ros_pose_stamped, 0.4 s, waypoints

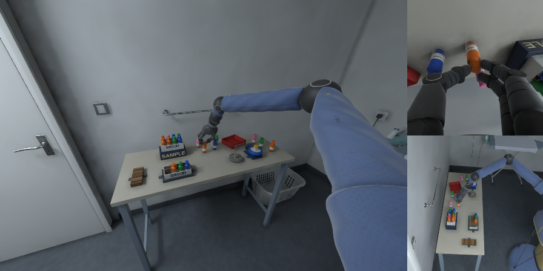R 1003 -342 98, 44 13 -89, 8 98 19, 15, tips 0 -20 177, 15 19 179, -15 16 178. Base. Head -19 26. Camera 143 -37 599, 85 -29 -44, -33 -94 0
pose: {position: {x: 1.0035, y: -0.3417, z: 0.0976}, orientation: {x: 0.061, y: 0.970, z: 0.082, w: 0.222}}
gripper: {position: 0.0147}
thumb: {thumb_x: 0.0000, thumb_y: -0.0198, thumb_z: 0.1768}
index: {index_x: 0.0152, index_y: 0.0188, index_z: 0.1786}
middle: {middle_x: -0.0152, middle_y: 0.0161, middle_z: 0.1781}
base: {forward: 0.0000, left: 0.0000, turn_left: 0.000}
head: {pan: -0.334, tilt: 0.453}

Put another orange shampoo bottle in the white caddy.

pose: {position: {x: 1.0040, y: -0.3416, z: 0.0975}, orientation: {x: 0.061, y: 0.970, z: 0.082, w: 0.222}}
gripper: {position: 0.0000}
thumb: {thumb_x: 0.0000, thumb_y: -0.0110, thumb_z: 0.1737}
index: {index_x: 0.0152, index_y: 0.0089, index_z: 0.1761}
middle: {middle_x: -0.0152, middle_y: 0.0115, middle_z: 0.1760}
